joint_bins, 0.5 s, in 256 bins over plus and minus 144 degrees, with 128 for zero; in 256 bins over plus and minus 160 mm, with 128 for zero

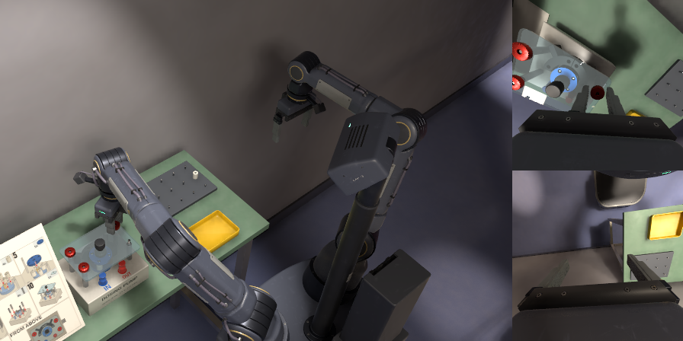R joints -27 6 -15 84 -18 95 11, 396 -243 256, 0 0 -100, 0 100 0, 110. L joints 26 21 33 83 -32 82 -141, 477 305 145, 0 0 -100, 47 -88 0, 32. Torso joints 433. Base. Camera -464 889 1479, 46 -54 -71, -67 -73 12

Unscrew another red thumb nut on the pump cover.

128 128 128 128 128 128 128 255 128 128 128 128 128 128 129 1 128 128 128 128
